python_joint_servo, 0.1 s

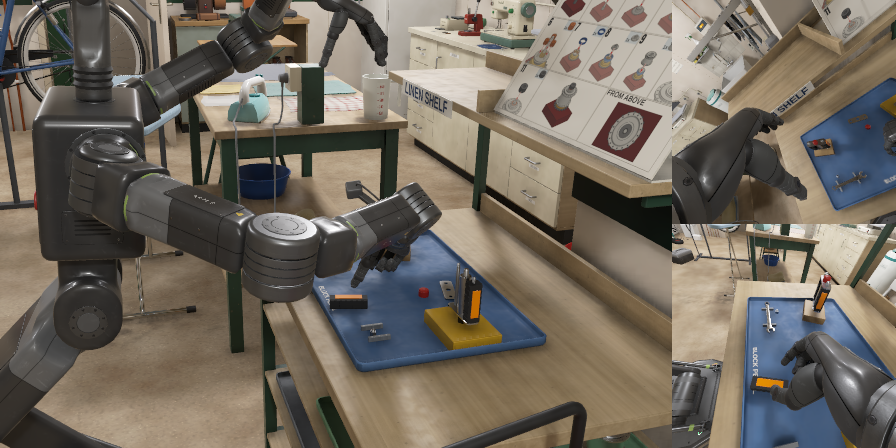R joints 82 51 -83 89 121 -66 -25, 452 -162 67, -42 18 -89, 45 89 -3, 21, tips 15 22 124, 15 72 125, 7 43 74, -10 40 66, -21 39 60. L joints 116 14 -59 80 69 -113 57, 498 47 425, 0 0 -100, -100 0 0, 96, tips 15 12 123, 21 -106 124, 4 -106 125, -13 -107 122, -28 -104 102. Torso joints 263. Base. Camera 82 -1329 638, 25 90 -36, 96 -27 1
right.servo_j([1.426, 0.887, -1.456, 1.551, 2.120, -1.156, -0.435])
right.gripper.move(0.021)
right.move_thumb(0.015, 0.022, 0.124)
right.move_index(0.015, 0.072, 0.125)
right.move_middle(0.007, 0.043, 0.074)
right.move_ring(-0.010, 0.040, 0.066)
right.move_little(-0.021, 0.039, 0.060)
left.servo_j([2.018, 0.253, -1.029, 1.389, 1.208, -1.973, 0.992])
left.gripper.move(0.096)
left.move_thumb(0.015, 0.012, 0.123)
left.move_index(0.021, -0.106, 0.124)
left.move_middle(0.004, -0.106, 0.125)
left.move_ring(-0.013, -0.107, 0.122)
left.move_little(-0.028, -0.104, 0.102)
torso.move(0.263)
base.move(0.000, 0.000, 0.000)

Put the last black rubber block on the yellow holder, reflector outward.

right.servo_j([1.387, 0.783, -1.430, 1.345, 2.214, -1.353, -0.698])
right.move_thumb(0.015, 0.021, 0.124)
left.servo_j([2.019, 0.253, -1.028, 1.392, 1.209, -1.975, 0.994])
